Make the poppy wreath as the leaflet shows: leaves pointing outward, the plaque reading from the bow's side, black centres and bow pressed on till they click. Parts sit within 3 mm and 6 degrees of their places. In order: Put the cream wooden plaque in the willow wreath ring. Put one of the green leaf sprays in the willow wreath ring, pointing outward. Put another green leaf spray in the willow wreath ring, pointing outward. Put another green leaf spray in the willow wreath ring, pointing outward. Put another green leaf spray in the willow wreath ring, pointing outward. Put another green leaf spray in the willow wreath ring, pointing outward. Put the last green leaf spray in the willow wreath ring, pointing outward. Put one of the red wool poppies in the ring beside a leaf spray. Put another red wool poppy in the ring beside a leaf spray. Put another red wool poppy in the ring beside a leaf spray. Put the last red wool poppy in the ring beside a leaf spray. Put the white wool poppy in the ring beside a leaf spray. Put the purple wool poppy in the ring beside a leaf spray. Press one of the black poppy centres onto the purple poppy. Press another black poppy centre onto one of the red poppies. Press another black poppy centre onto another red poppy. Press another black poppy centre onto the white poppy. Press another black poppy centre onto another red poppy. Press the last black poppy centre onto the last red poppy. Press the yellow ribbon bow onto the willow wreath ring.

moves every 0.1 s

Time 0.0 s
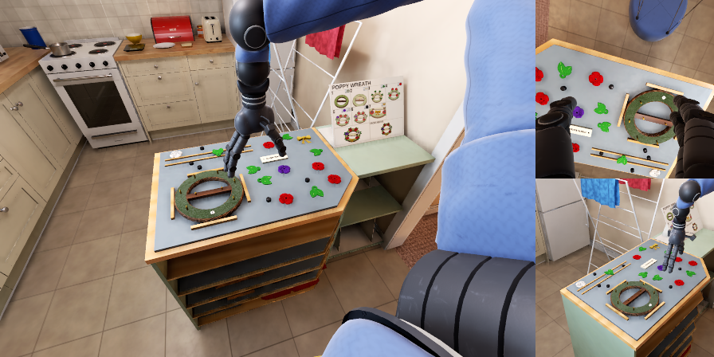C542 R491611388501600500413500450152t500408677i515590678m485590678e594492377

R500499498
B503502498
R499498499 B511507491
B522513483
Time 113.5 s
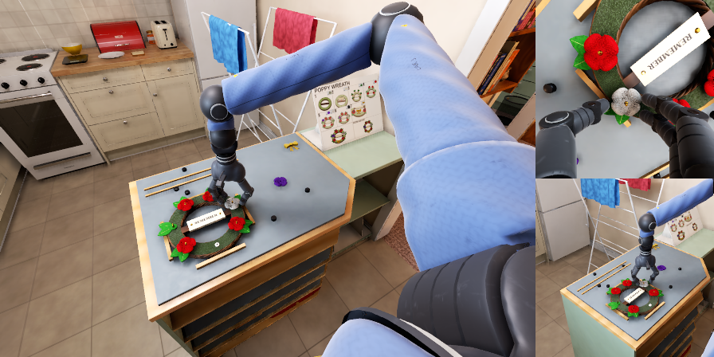C542 R468655387500600500403500522051t500463677i515537678m485536678e569529396

R522486516500485500500t500493500i500506500
R535491526500477500500e536495492
R544497533500471500500e539497490
R547499537500468499500e541498489
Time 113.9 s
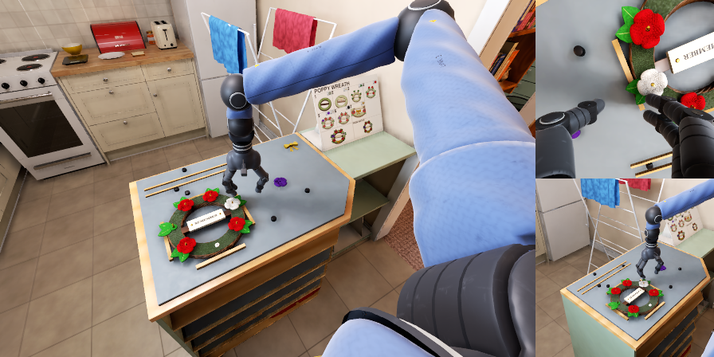C542 R483651399500600500401500488065t500456677i515543678m485543678e583527393

R547501537501467499500e539500488
R546503537501468500500e536502488
R546505535501469499500e532504489
R539507530501474499500e523505492
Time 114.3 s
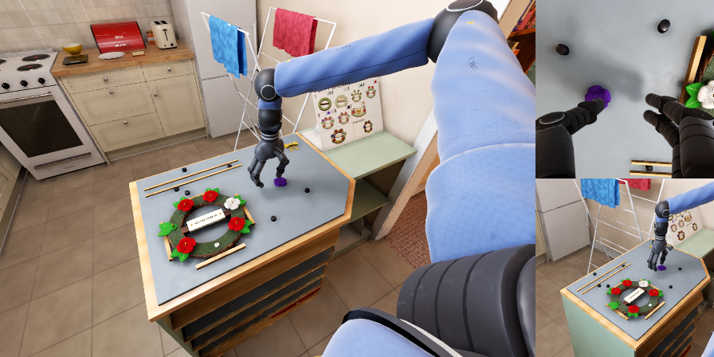C542 R503653416500600499418500443065t500455677i515543678m485543678e600527387

R530509523501480499500e515507495
R518509514501488499500e508506498
R508507506501495500500
R503503501
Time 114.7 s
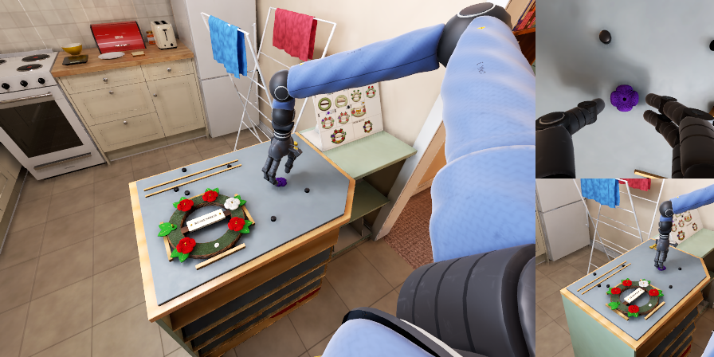C542 R512658423500600499432500427065t500455677i515543678m485543678e604529386

hold
hold
hold
R499505499500498499500t500504500i500496500m500496500
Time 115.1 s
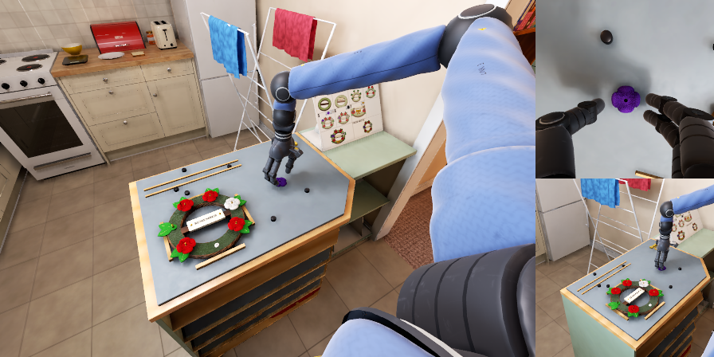C542 R512658424500600500431500427065t500455677i515543678m485543678e605529386

R499511499500496499500t500505500i500495500m500495500
R499512499500496500500t500505500m500495500
R500509499t500506500i500495500m500495500
R500505498t500506500i500495500m500495500
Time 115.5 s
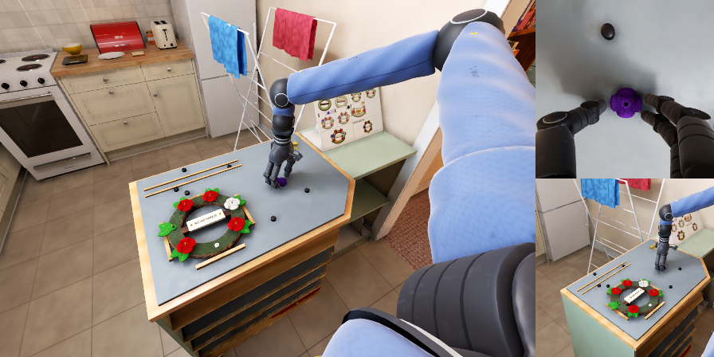C542 R512663424501600499435500424055t500461677i515539678m485538678e603532387

Rt500506500i500495500m500495500
Rt500506500i500495500m500495500
R500499499t500501500i500499500m500495500
Rt500502499m500499500
Rt500506498i500496499m500496499
Rt500511497i500493498m500493498
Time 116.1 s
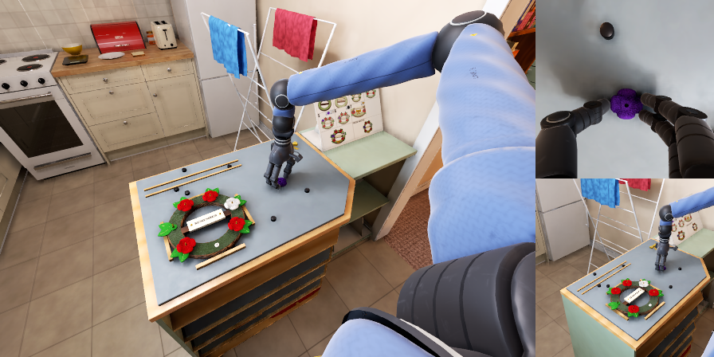C542 R512664424500600500435500424047t500465677i515535678m485535678e603532387

R499493499t500512497i500491498m500491498
R497486497501499500500
R487480491501495500500e492490501
R474479484500491499500i500491498e482486505
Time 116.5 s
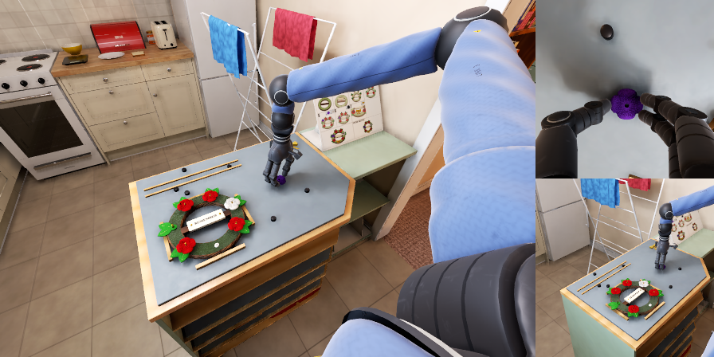C543 R510659422500600500438500422045t500466676i515534678m485535678e603529386

R459480476500486499500e471487509
R450484471500483500500e463488511
R447488469499482500500e459488511
R447490469499481500500
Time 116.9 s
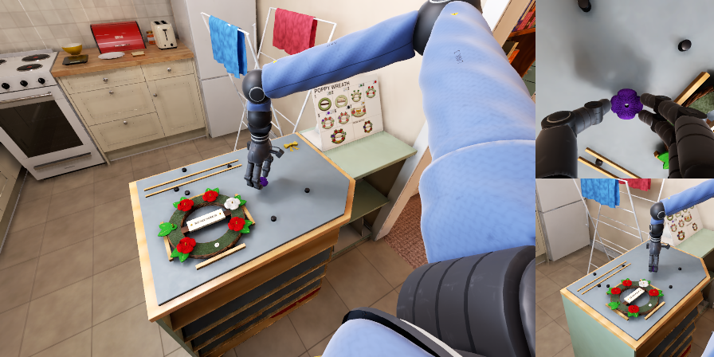C542 R490652411501600500458500409045t500466676i515534678m485535678e587522390

R447491468500481500500
R447492468500482500500e452492508
R446493468500482500500e451493507
R446494468500481501500e450495505
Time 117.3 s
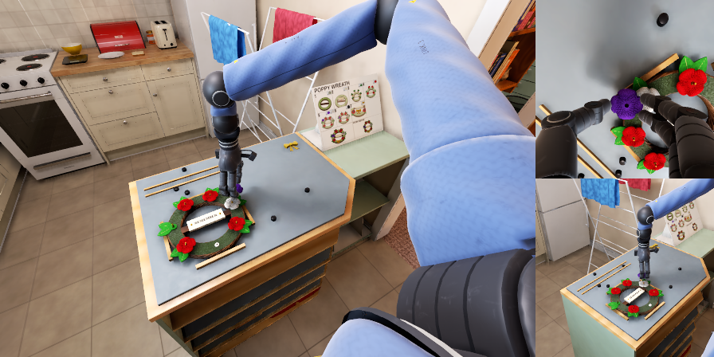C542 R467649397501600501486501401045t500466676i515534678m485535678e565518394

R446496468499481501500e449496503
R446496468499482500500e447497501
R447497468500482500500e448498499
R447498469500482501500e447498496
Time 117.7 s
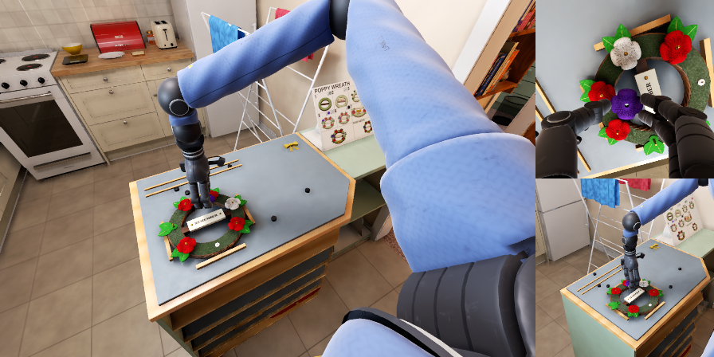C542 R444648383501600500514500401045t500466676i515534678m485535678e540516394

R446499468500482501500e446500494
R448500469500482501500e447502492
R455502472500485500500e454504492
R465503478500489501500e464505493
